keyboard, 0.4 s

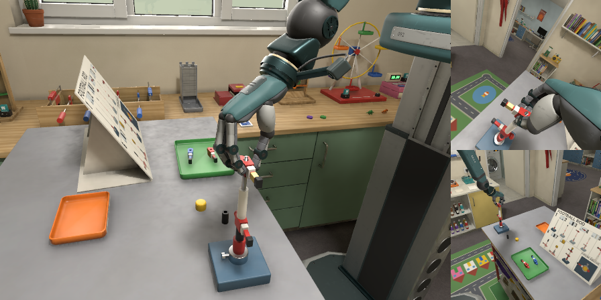R 44 244 414, 6 98 -19, -95 0 -31, 11, tips 16 34 124, 24 59 125, 6 61 125. Base. Camera 1282, 2 47 88, 100 -4 0

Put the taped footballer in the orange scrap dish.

> r41 x11
